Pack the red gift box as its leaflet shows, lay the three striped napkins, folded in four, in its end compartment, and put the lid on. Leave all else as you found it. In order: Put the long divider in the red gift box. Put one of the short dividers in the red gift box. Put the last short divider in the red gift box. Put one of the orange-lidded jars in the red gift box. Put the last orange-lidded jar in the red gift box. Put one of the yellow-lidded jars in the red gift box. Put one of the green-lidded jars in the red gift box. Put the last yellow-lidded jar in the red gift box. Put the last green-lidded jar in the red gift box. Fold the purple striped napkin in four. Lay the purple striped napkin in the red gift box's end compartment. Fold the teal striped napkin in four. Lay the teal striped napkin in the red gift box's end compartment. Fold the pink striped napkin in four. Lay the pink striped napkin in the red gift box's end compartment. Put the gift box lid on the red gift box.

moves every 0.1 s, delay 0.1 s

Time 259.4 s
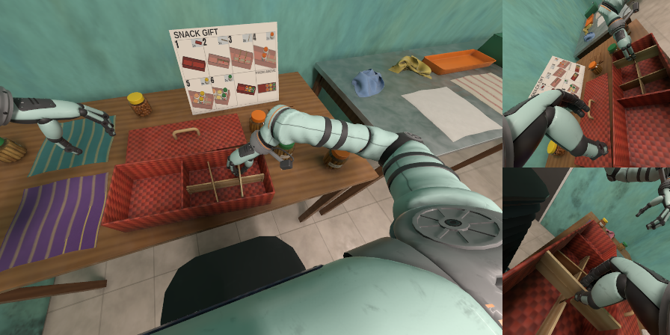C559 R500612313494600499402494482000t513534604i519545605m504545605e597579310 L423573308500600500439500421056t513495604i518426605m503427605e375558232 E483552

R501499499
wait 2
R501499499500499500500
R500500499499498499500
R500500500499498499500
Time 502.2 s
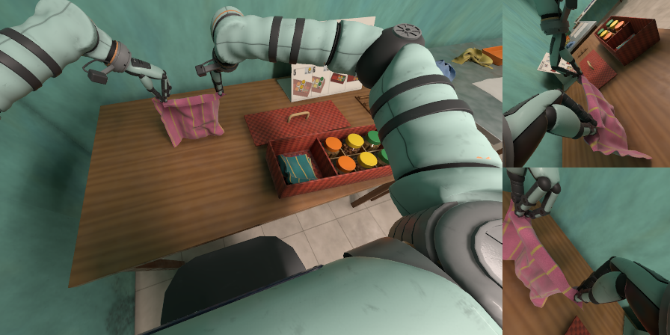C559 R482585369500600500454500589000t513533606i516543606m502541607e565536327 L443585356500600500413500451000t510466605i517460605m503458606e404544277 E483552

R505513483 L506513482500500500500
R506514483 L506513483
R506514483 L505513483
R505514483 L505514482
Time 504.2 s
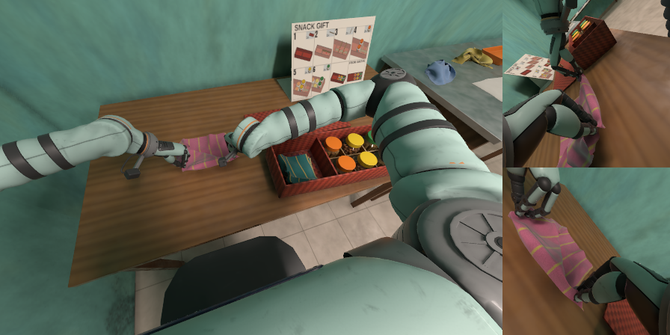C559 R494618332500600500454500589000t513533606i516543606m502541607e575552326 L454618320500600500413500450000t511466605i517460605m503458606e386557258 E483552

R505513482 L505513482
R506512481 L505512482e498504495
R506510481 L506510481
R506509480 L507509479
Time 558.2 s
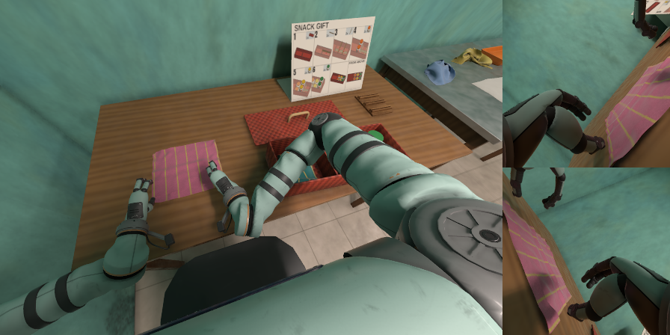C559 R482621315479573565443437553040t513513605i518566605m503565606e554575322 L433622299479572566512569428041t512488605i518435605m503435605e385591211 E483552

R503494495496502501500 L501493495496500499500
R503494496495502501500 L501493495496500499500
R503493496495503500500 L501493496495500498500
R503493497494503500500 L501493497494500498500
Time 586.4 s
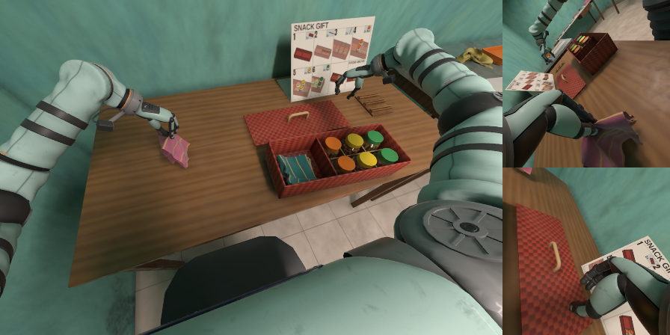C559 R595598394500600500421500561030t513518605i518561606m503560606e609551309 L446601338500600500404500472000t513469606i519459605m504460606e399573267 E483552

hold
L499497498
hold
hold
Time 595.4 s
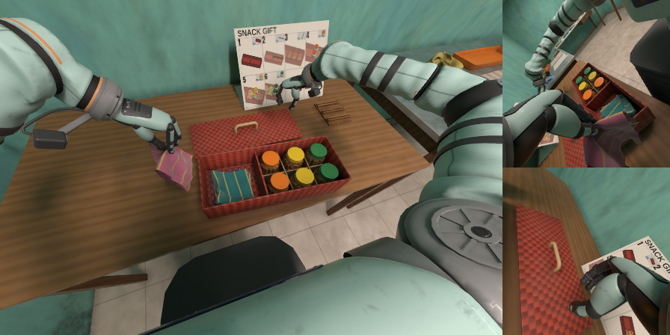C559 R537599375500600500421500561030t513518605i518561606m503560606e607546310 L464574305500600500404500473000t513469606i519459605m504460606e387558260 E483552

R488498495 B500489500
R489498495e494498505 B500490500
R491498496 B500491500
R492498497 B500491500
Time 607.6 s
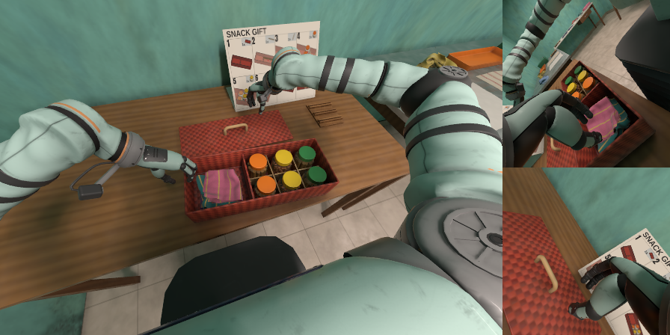C559 R511601372500600500441500581036t513515605i518564606m503563606e592547320 L464593295501600501404501473025t513480605i518442605m503442605e387573252 E483552

R483503498500509500500 L473507485500498501500e486502469
R484505498501508500500 L473508486499498500500e488503468
R483508499501508500500 L473508486499498500500e489500467
R483511499500509500500 L473507486500498501500
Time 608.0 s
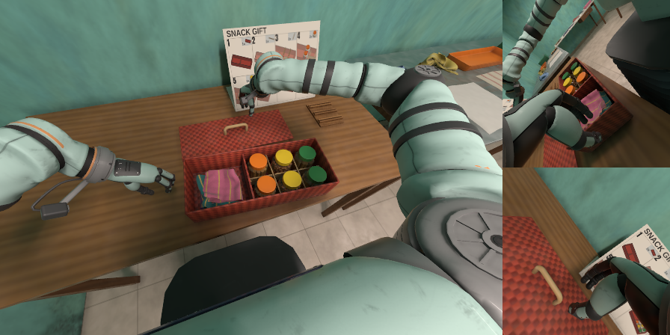C559 R503604372500600500452500588036t513515605i518564606m503563606e585549324 L452597289501600500404501471025t513480605i518442605m503442605e380573237 E483552

R484514499500509500500 L474508486500498501500
R485516499501508500500 L474510486500498500500
R486516498501508500500 L476512486499498500500
R489516498500506500500 L480514488499498501500
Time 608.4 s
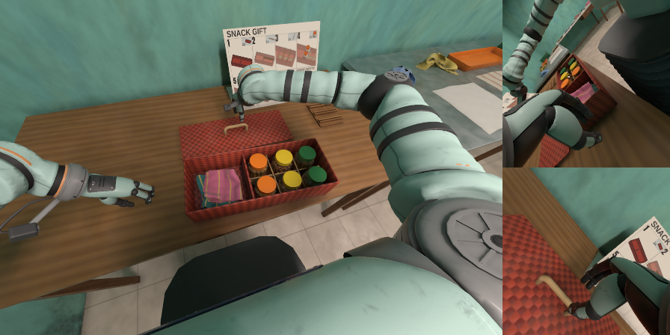C559 R496611372500600500465500593036t513515605i518564606m503563606e575553326 L440601283501600501405501468025t513480605i518442605m503442605e376571221 E483552

R493517499500504500500 L485516490500497501500
R497516499 L488515492
R500514499501501501500 L490514493500498500500e503508486
R501511499 L492511494e503508489
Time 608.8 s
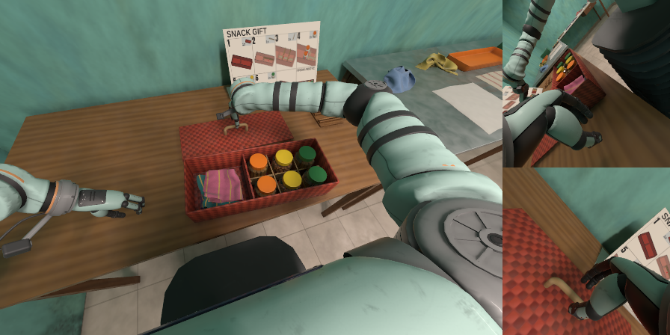C559 R493619372500600500470500595036t513515605i518564606m503563606e570558326 L433609279501600500407501464025t513480605i518442605m503442605e376571210 E483552

R501509499500500500500 L494509494500499501500
R501507499 L495507495
R501505499 L497504497500499500500
L499502499
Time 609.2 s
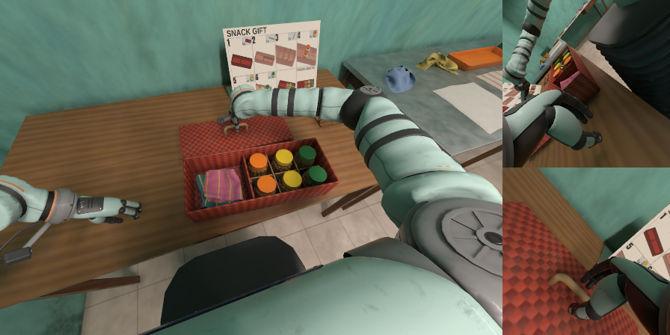C559 R493623372500600500470500595036t513515605i518564606m503563606e569561326 L430613277501600500407501463025t513480605i518442605m503442605e377573205 E483552

hold
L501498499
hold
hold
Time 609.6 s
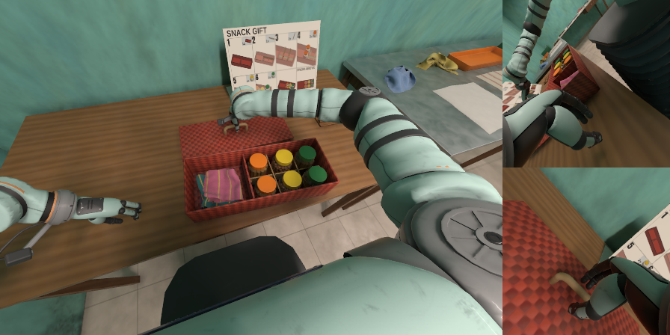C559 R493623372500600500470500595036t513515605i518564606m503563606e569562326 L429613277501600500407501462025t513480605i518442605m503442605e377573204 E483552

hold
R502499500
R503499500 L502499500
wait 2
L501498499
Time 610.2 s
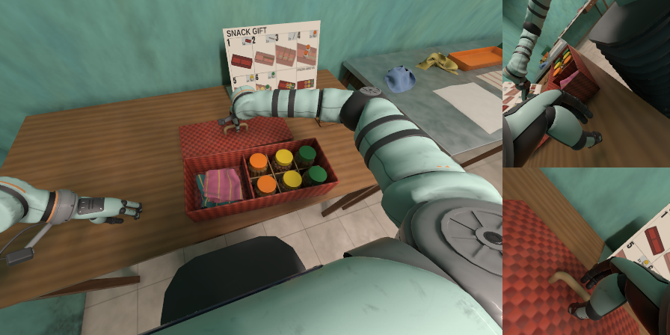C559 R493623372500600500470500595036t513515605i518564606m503563606e570562325 L430613277501600500407501462025t513480605i518442605m503442605e377574204 E483552

hold
Rt500506500i500494500m500494500
hold
Rt500506500i500494500m500494500
Rt500506500i500494500m500494500
Rt500505500i500494500m500494500
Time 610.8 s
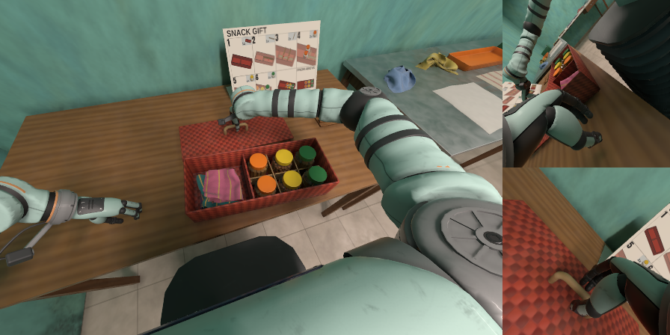C559 R493623372500600500470500595025t513520605i518558606m503558606e570562325 L430613277501600500407501462025t513480605i518442605m503442605e377573204 E483552

Rt500505500i500493500m500494500
Rt500505500i500493500m500494500
Rt500505500m500495500
Rt500505499i500496499m500497499
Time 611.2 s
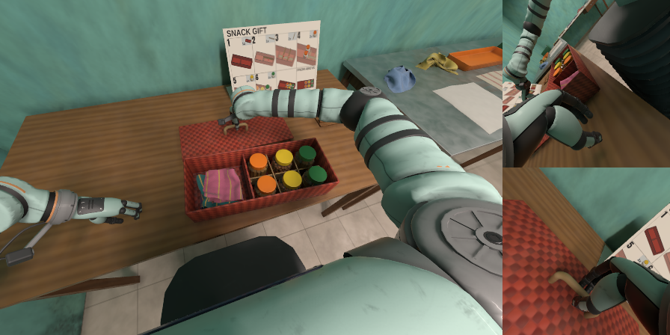C559 R493623372500600500470500595012t513526605i518551606m503551606e570562325 L430613277501600500407501462025t513480605i518442605m503442605e377573204 E483552

Rt500506498i499495498m500497498
Rt501512496i499491497m501495498
Rt501516494i499489495m501494497
Rt502517493i499488495m501494497
Rt502516494i499489496
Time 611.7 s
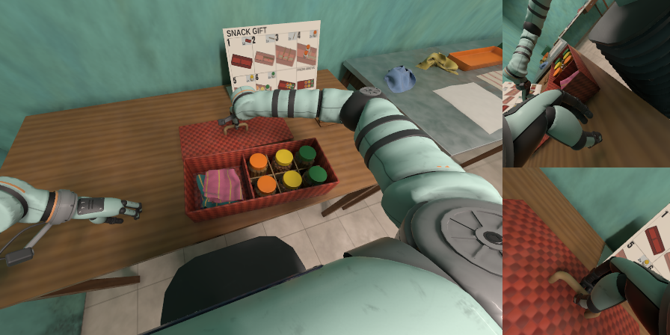C559 R493624372500600500470500595005t513530604i517547605m504547605e570562325 L430613277501600500407501462025t513480605i518442605m503442605e377573204 E483552

hold
Rt502516494i500489496
Rt501515494
hold
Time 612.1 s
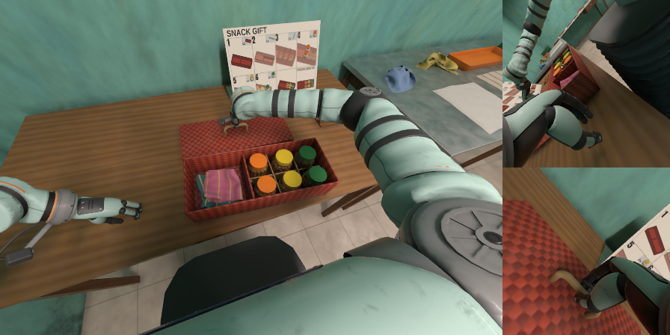C559 R493624372500600500470500595004t513530604i517547605m504547605e570562325 L430613277501600500407501462025t513480605i518442605m503442605e377573204 E483552

Rt501513495i499491496
R501497499m500496498
hold
hold
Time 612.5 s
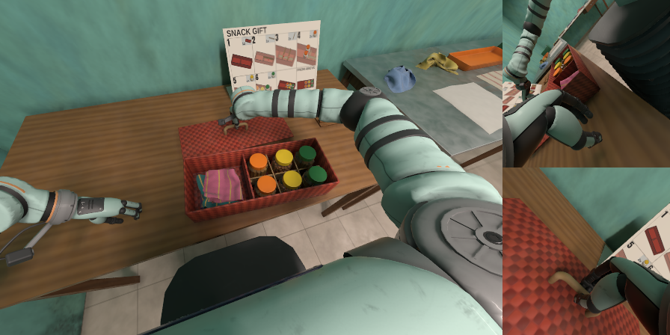C559 R493624372500600500470500595004t513530604i517546605m504548605e570562325 L430613277501600500407501462025t513480605i518442605m503442605e377573204 E483552

R501497499
R501493499t501514495i500490496m500495498e499498498 L501494499e499491502
R501485499e499497495 L501488499e497478502
R501478499e499495492 L501481498e498470502
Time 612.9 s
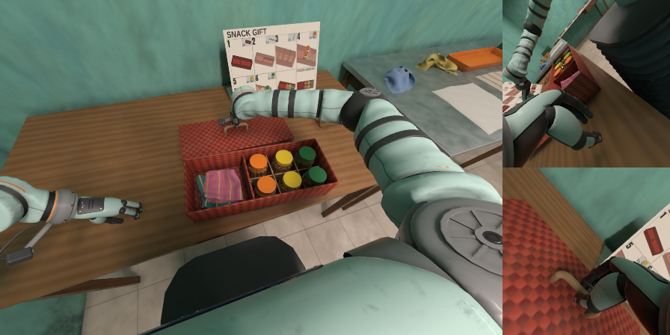C559 R493623373500600500470500595004t513530604i518547605m504547605e570563325 L430613278501600500407501462025t513480605i518442605m503442605e377573205 E483552

R501474498501500500500e498492491 L501476498e498468502
R501470498e498489491 L501472498501500501500e498467502
R501475499e497489492 L501475499e500472502
R501479499e496488492 L501479500e501478502
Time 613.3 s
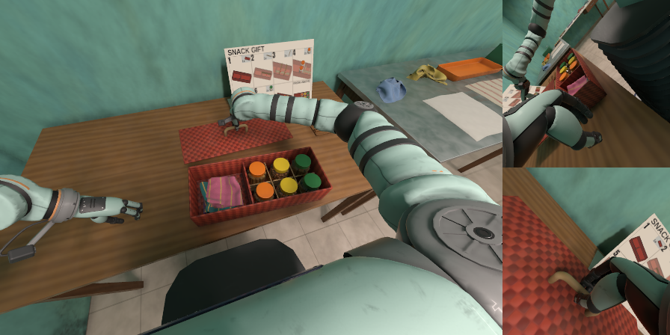C557 R491621377500600501470499595004t513530604i518546605m504548605e568569327 L428612282500600501407500462025t513480605i518442605m503442605e374568210 E483552

R501480500e496487493 L501480500e501479501
R501480499e496487493 L501480499e501479501
R501480499e496487493 L501480498e501480501
R501479499e496487493 L501479499500500500500e501479501
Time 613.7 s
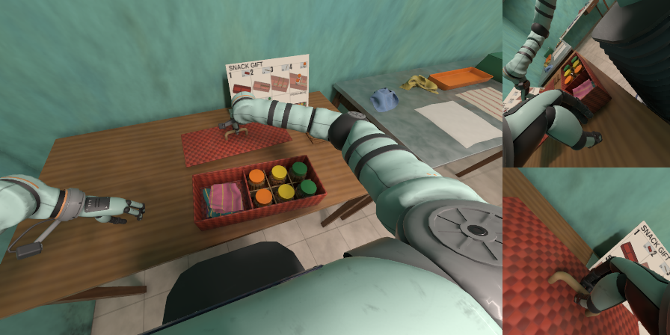C555 R490623381500600501470500595004t513530604i518546605m504548605e566573327 L427613286500600501407500462025t513480605i518442605m503442605e373567213 E483552

R501479499e496488493 L501480499e501480502
R501481499e495488493 L501481499e501481501
R501481499t502513495i499491496e495489493 L501482499e501480502
R501484499e495492492 L501484500500500500500e501481502
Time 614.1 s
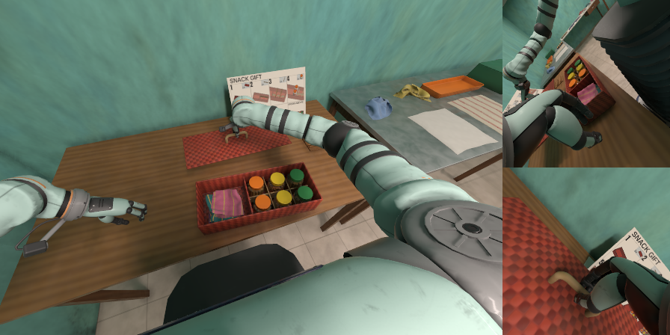C554 R489624384500600501470500595004t513530604i518546605m504548605e563577327 L426615289500600501407500462025t513480605i518442605m503442605e373567216 E483552

R501490498e494497492 L501489499e501486502
R502495499500500500500t502514495e495503494 L501495499e501493502
R501498499t502515495i499490496
hold
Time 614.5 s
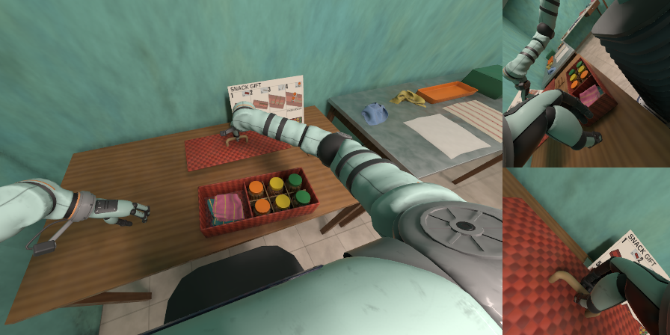C553 R489628386500600500470500595004t513530604i518547605m504547605e561581325 L425618290500600501407500462025t513480605i518442605m503442605e373567218 E483552

L501498499500500500500
Rt502514495
Rt502513495i500490496
R502496496i500491496 L501497499
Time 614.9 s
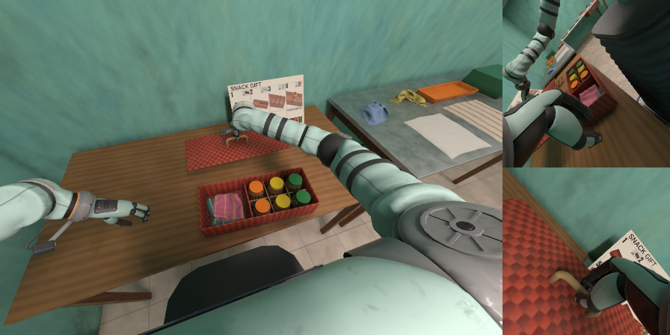C553 R489627385500600500470500595004t513530604i517547605m504547605e561581325 L426617290500600500407500462025t513480605i518442605m503442605e373566218 E483552

R503497495t502512495
R503497494
R503497493t502513495i499491497 L501498499
R504497492499501500500t502515494i499490496
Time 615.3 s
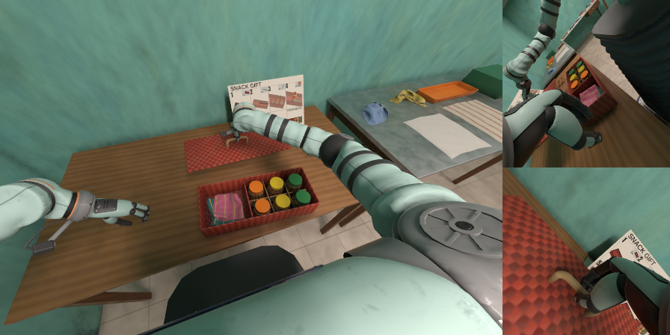C553 R490627383500600500470500595004t514530604i518546605m504547605e562582325 L425617290500600500407500462025t513480605i518442605m503442605e373566218 E483552

R505497491t502516494m500494497
R504497490
R505498489
R506498488
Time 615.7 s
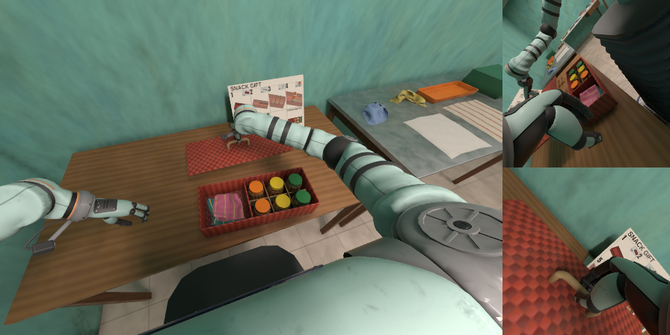C553 R491627380500600500471500596003t514531604i519546605m504547605e565583324 L425617290500600500407500462025t513480605i518442605m503442605e373566218 E483552

R506497488500501500500
R506497487
R506498485t502514495
R506497484m500495498
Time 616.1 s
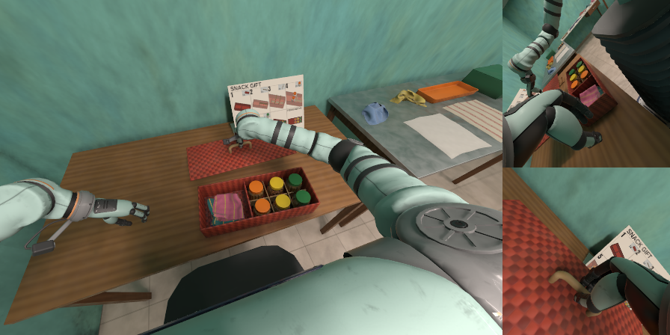C553 R493627374500600500472500596002t514531603i519546605m504547605e569585323 L425617290500600500407500462025t513480605i518442605m503442605e373566218 E483552

R507497484t501513495
R507498483500501500500
R507498483i498491497
R507498483
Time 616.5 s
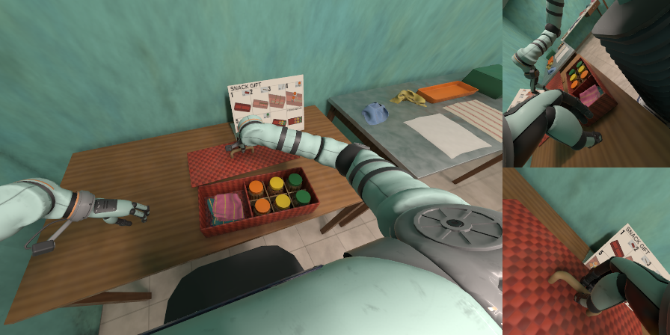C553 R496627367500600500472500596002t513531603i519546605m504547605e574587321 L425617290500600500407500462025t513480605i518442605m503442605e373566218 E483552

R507498483499501500500t502512496i498492497
R508498483t502511496m500496498
R507497484t502510497
R507498483t502509497i500492497m500497499e507500498
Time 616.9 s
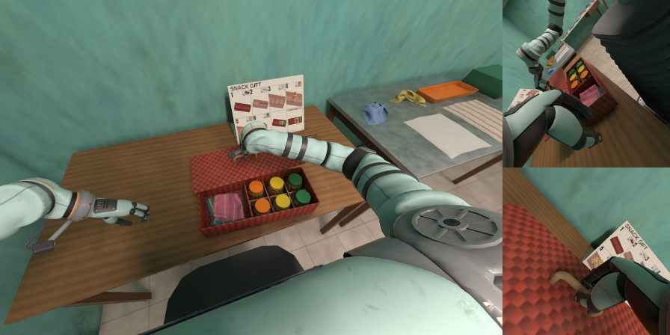C553 R499627360500600500473500596002t513531603i517546605m504546605e578588319 L425617290500600500407500462025t513480605i518442605m503442605e373566218 E483552

R507498483500501499500t501509497
R507498483i500493497m500498499
R507498483t501508497
R507498483499501500500i499494498
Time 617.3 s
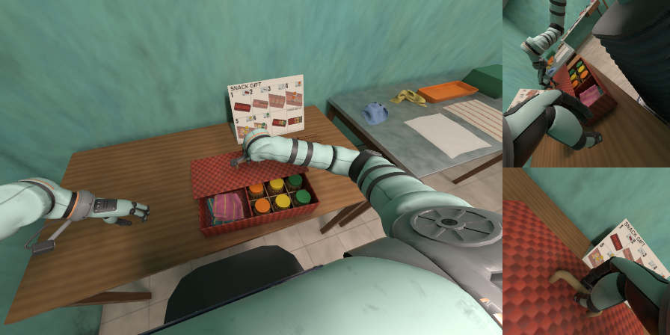C553 R502627353501600500474500597002t514531604i518546605m504546605e581589317 L425617290500600500407500462025t513480605i518442605m503442605e373566218 E483552

R507498483
R507498483t501510497i499493497m500497498
R507498484i499492497
R507498483500501500500t501511497m500496499
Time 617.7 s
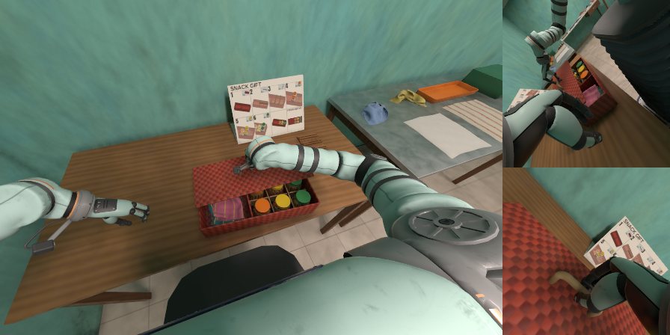C553 R505627346501600499475501597002t513531604i518546605m504546605e585591315 L425617290500600500407500462025t513480605i518442605m503442605e373566218 E483552

R507498483i500491497m500497499
R507498484
R506499485t501509497i500492497
R506500486t501507498i499495498m500498499
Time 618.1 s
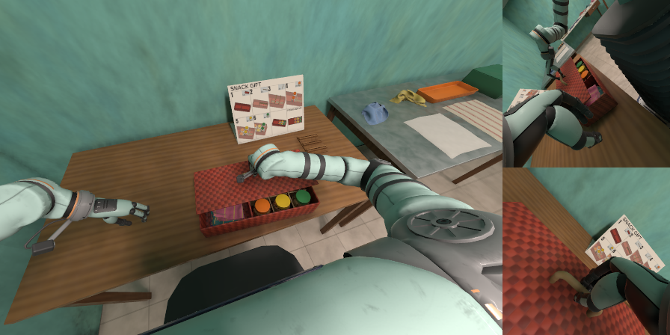C553 R508628339501600499476501597002t513531604i519546605m504546605e588592313 L425617290500600500407500462025t513480605i518442605m503442605e373566218 E483552

R505500487t500505498i499496498m500499499
R504501488t501504499i499497499
R504502489499501500500t501503499m500498499
R504503490t501505498i499495498
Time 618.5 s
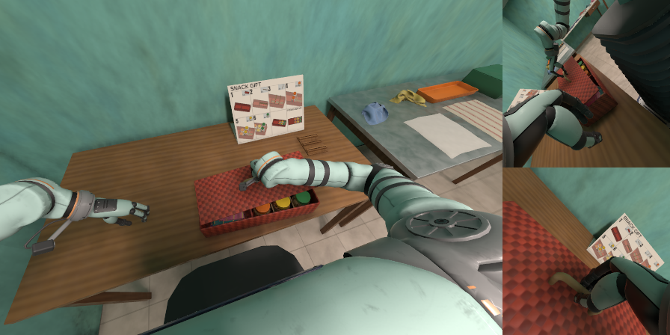C553 R510629333500600499476501597004t513530604i518547605m503547605e590594310 L425617290500600500407500462025t513480605i518442605m503442605e373566218 E483552

R503503491t501506498e502501498
R503502492t501507498i500494498m500497499e502500498
R503501493t501508498i500494498e502501498
R502501494t501509498i500493498
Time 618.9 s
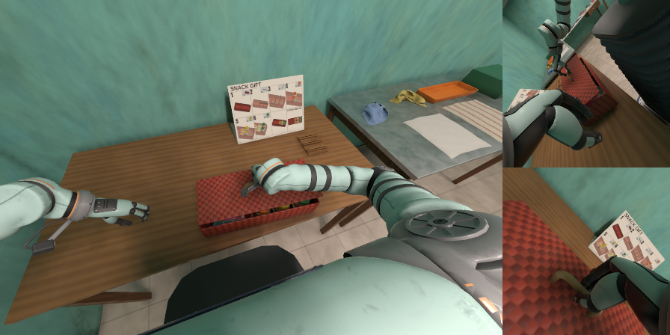C553 R511631330501600499477502597003t513531604i518546605m503546605e591595309 L425617290500600500407500462025t513480605i518442605m503442605e373566218 E483552

R502501495t501508498i499494498
R502500496t501506498i499495498
R502500497t500504498i499496498m500498499
R501499498t500503499i500497499m500499499
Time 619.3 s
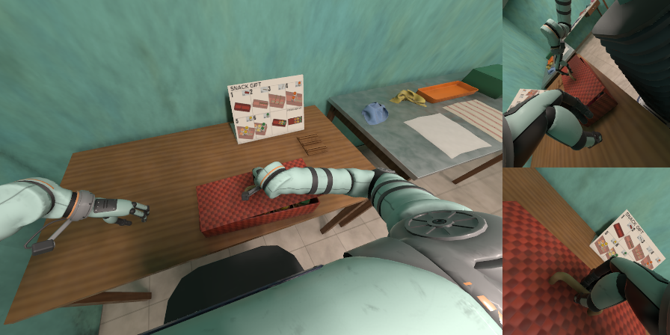C553 R511632328501600498477502597003t513530604i518546605m503546605e591596308 L425617290500600500407500462025t513480605i518442605m503442605e373566218 E483552

hold
Rt501505499i500496499
Rt501507498i500495498m500498499
Rt501506498
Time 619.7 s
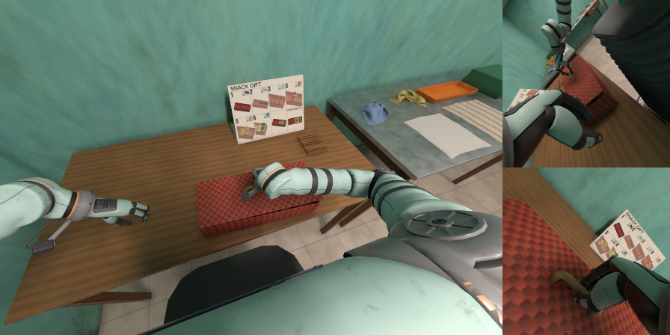C553 R511632328501600498477502597004t513530604i518546606m503547605e592596308 L425617290500600500407500462025t513480605i518442605m503442605e373566218 E483552

hold
R501498499i499496499
R501499499
Rt501507498i499495498
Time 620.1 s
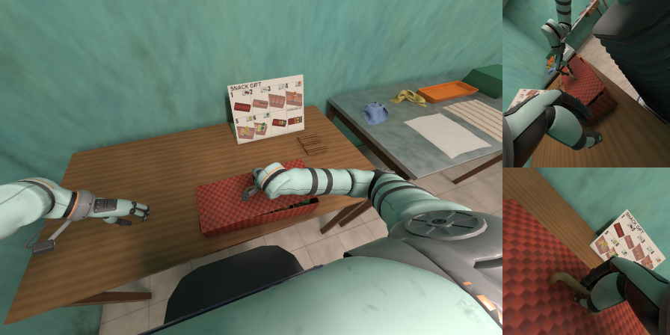C553 R511632328501600498477502597003t513530604i518546605m503547605e592596308 L425617290500600500407500462025t513480605i518442605m503442605e373566218 E483552

hold
Rt500506498
hold
hold
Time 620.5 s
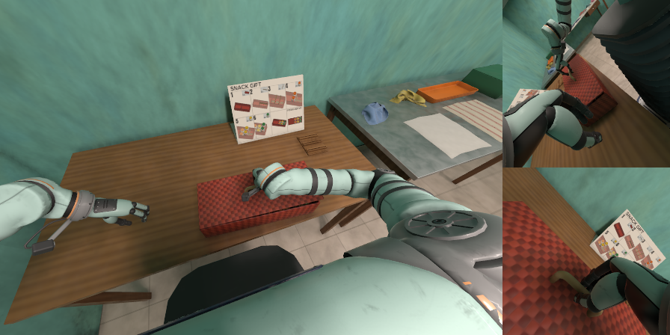C553 R511633328501600498477502597003t513531604i518546605m503546605e592596307 L425617290500600500407500462025t513480605i518442605m503442605e373566218 E483552

Rt501507498i500494498
R501499500500500501500m501497499
Rt501508498
R501499499500501501500
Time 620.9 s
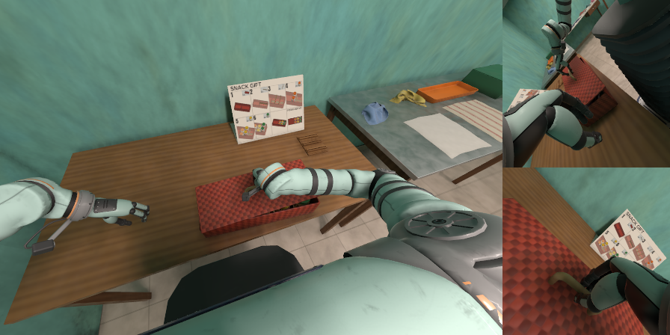C553 R511633328500600498477502597002t513531604i518545605m503546605e592596307 L425617290500600500407500462025t513480605i518442605m503442605e373566218 E483552

R501499499t501507498i499495498
R501499499500501501500t501505498i499496498m500498499
R501500499500500502500t501504499i499497499
R501500499500500502500i500497499
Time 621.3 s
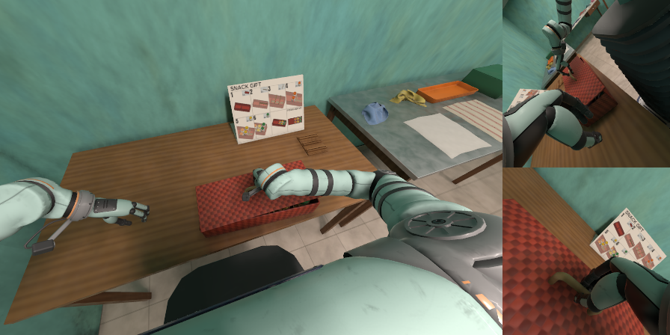C553 R511633328498600498478502598003t513531604i518546605m504546605e592596307 L425617290500600500407500462025t513480605i518442605m503442605e373566218 E483552

Rt501505499i500496499
R501499500500501501500
Rt500505499
R501498499500500501500t500503499i500496499m500499500
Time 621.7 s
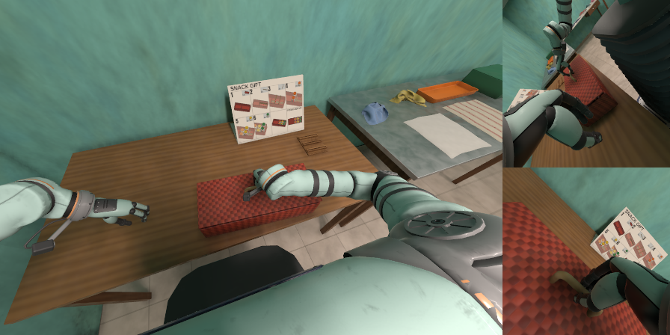C553 R511634328496600498479501598003t513530604i518546606m504546605e593596306 L425617290500600500407500462025t513480605i518442605m503442605e372566218 E483552

Rt500502499i500497499
hold
Rt500502499i499498499
hold
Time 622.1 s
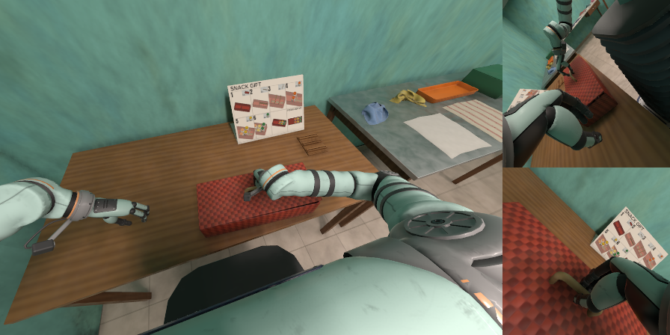C553 R511634328496600498479501598004t513529604i518546606m504546606e593596306 L425617290500600500407500462025t513480605i518442605m503442605e372566218 E483552

hold
R500498500499500500500t500504499i500497499
Rt501506499i500496499m500498499
hold
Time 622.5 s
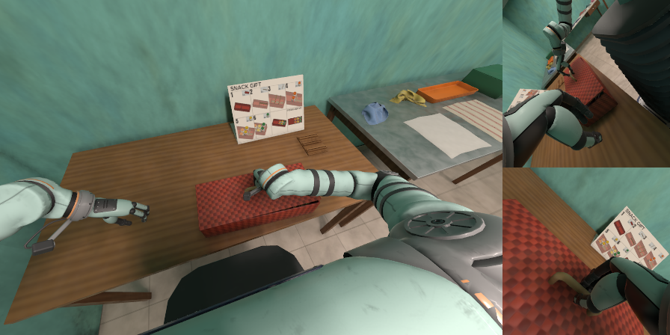C553 R511634328496600497479502598004t513529604i518546605m504546606e593596306 L425617290500600500407500462025t513480605i518442605m503442605e372566218 E483552

R501497499499501500500
Rt500503499i500497499m500499499
R501498499499500501500t500502499
R501498499499500501500i500498499
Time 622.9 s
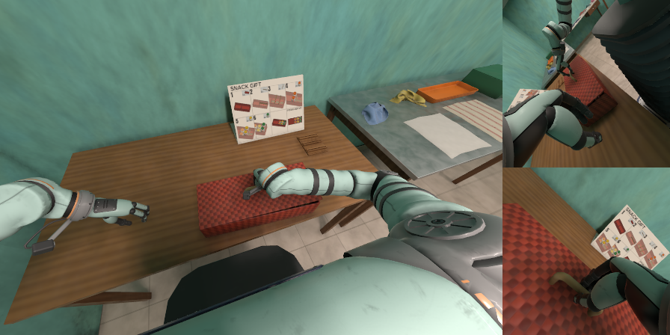C553 R511634328496600496479503598004t513530605i518546606m504546606e593596306 L425617290500600500407500462025t513480605i518442605m503442605e373566218 E483552

Rt500502499
R500497499499501500500
Rt501505499i500497499
Rt501507498i499496498m500498499
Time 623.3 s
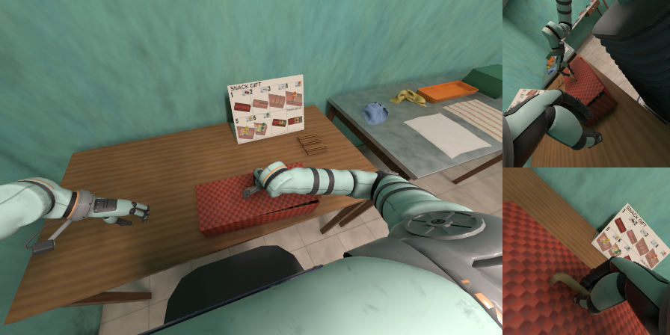C553 R511634328495600494480505598004t513529604i518546605m504546605e593596306 L425617290500600500407500462025t513480605i518442605m503442605e372566218 E483552

Rt501508498i499495498
Rt501506498
Rt501506498m500497499
hold
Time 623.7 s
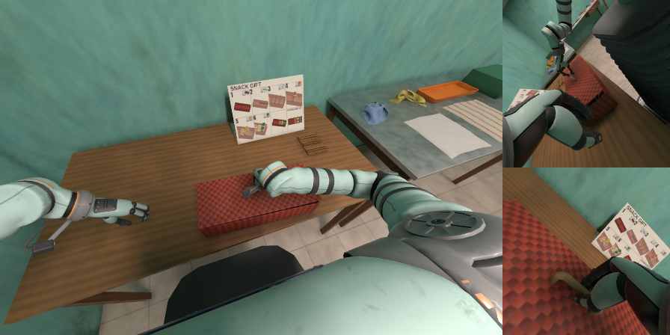C553 R511634328495600494480505598003t513531604i517546605m504546605e593596306 L425617290500600500407500462025t513480605i518442605m503442605e373566218 E483552

hold
R501499499m500498499
R501500499
R501501499
